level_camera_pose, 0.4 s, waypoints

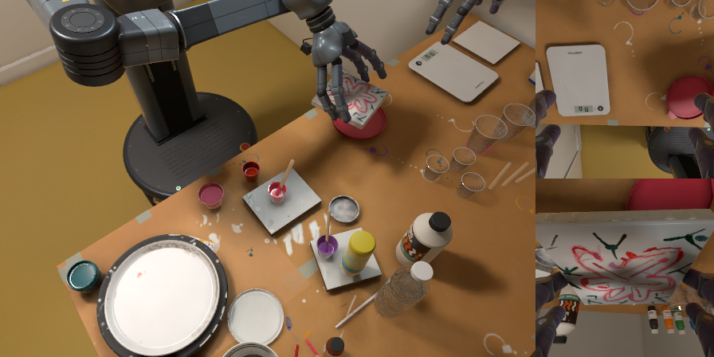R 196 662 642, 49 79 -37, 60 0 80, 125, tips 22 -71 176, 22 73 176, -22 83 176, -22 -83 176. L 447 565 788, 0 100 0, -80 0 -60, 151, tips 22 88 176, 22 -88 176, -22 -88 176, -22 88 176. Camera 1573, -2 85 53, 100 2 0
R549666411549579463560500580125t500500500i500500500m500500500r500500500 L612641447500600500420500440151t500500500i500500500m500500500r500500500

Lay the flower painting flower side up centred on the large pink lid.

R563683425550579464558500581111t500504501i500495501
